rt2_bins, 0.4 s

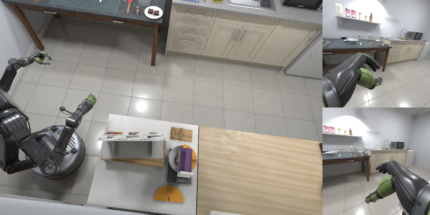R 437 -227 972, 43 61 -67, 89 -14 44, 92, tips 15 -7 124, 21 100 126, 4 100 125, -12 101 122, -28 100 104. L 450 240 985, 58 -52 -63, -80 -53 -30, 26, tips 15 -26 124, 24 -67 125, 7 -67 126, -10 -40 66, -21 -39 60. Base. Camera 210 -1037 2295, 38 26 -89, 68 -73 8

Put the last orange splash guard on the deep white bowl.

0 130 129 127 128 128 128 11 128 128 128 128 128 128 128 128 128 128 128 128 128 128 128 130 129 127 128 128 128 184 128 128 128 128 128 128 128 128 128 128 128 128 128 128 128 120 125 125
